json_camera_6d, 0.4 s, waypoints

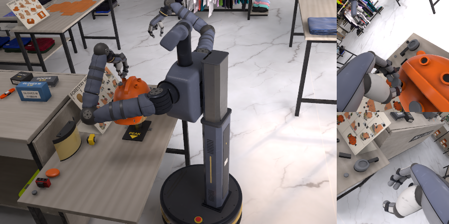R -75 -514 2173, 9 81 58, -98 17 -9, 33, tips 15 23 124, 24 70 125, 7 71 125, -10 40 66, -21 40 59. L -239 -201 1727, 10 77 63, -43 60 -67, 15, tips 16 -29 124, 23 -59 125, 6 -59 125, -10 -43 56, -22 -42 51. Base. Camera 1163, -9 -81 -58
{"right": {"position": [-0.075, -0.514, 2.173], "rotation": [0.168, 0.561, -0.810, -0.982, 0.171, -0.085], "gripper": 0.033, "thumb": [0.015, 0.023, 0.124], "index": [0.024, 0.070, 0.125], "middle": [0.007, 0.071, 0.125], "ring": [-0.010, 0.040, 0.066], "little": [-0.021, 0.040, 0.059]}, "left": {"position": [-0.239, -0.201, 1.727], "rotation": [0.897, 0.202, -0.393, -0.430, 0.602, -0.673], "gripper": 0.015, "thumb": [0.016, -0.029, 0.124], "index": [0.023, -0.059, 0.125], "middle": [0.006, -0.059, 0.125], "ring": [-0.010, -0.043, 0.056], "little": [-0.022, -0.042, 0.051]}, "base": [0.000, 0.000, 0.000]}

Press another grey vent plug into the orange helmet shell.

{"right": {"position": [-0.075, -0.514, 2.173], "rotation": [0.168, 0.561, -0.810, -0.981, 0.172, -0.085], "gripper": 0.032, "thumb": [0.016, 0.022, 0.124], "index": [0.024, 0.070, 0.125], "middle": [0.007, 0.071, 0.125], "ring": [-0.010, 0.040, 0.066], "little": [-0.021, 0.040, 0.059]}, "left": {"position": [-0.240, -0.199, 1.730], "rotation": [0.897, 0.201, -0.393, -0.429, 0.603, -0.673], "gripper": 0.000, "thumb": [0.016, -0.045, 0.119], "index": [0.022, -0.053, 0.123], "middle": [0.006, -0.049, 0.120], "ring": [-0.011, -0.042, 0.056], "little": [-0.021, -0.042, 0.051]}, "base": [0.000, 0.000, 0.000]}
